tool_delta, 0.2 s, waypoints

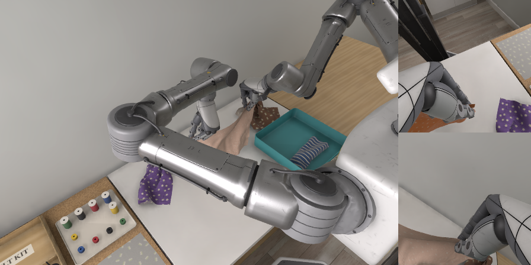R 142 703 854, -9 99 11, -61 -14 78, 0, tips 16 39 135, 18 53 135, 7 49 67, -11 46 60. L -54 705 698, -49 86 13, -56 -42 71, 0, tips 17 -42 136, 19 -55 136, 7 -49 68, -11 -46 60. Base. Camera 1783, -4 70 71, 100 5 0

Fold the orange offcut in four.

R500499510500500501500t502521492i504481491m500499501r500499501 L496494513t503476492i503519492m500501501r500502502 B500500500
